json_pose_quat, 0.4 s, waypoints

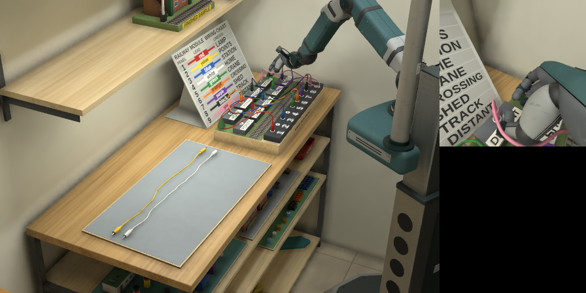R 777 6 925, 48 47 -74, 73 -68 3, 11, tips 18 29 106, 18 65 108, 6 44 74. Base. Camera -1199 1541 2102, 71 -47 -52, -55 -84 0
{"arm": {"position": [0.777, 0.006, 0.925], "rotation": [0.129, -0.854, -0.377, -0.335], "gripper": 0.011, "thumb": [0.018, 0.029, 0.106], "index": [0.018, 0.065, 0.108], "middle": [0.006, 0.044, 0.074]}, "base": [0.000, 0.000, 0.000]}

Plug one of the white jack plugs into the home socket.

{"arm": {"position": [0.753, -0.014, 0.985], "rotation": [0.122, -0.860, -0.366, -0.333], "thumb": [0.017, 0.028, 0.106], "middle": [0.006, 0.044, 0.075]}}
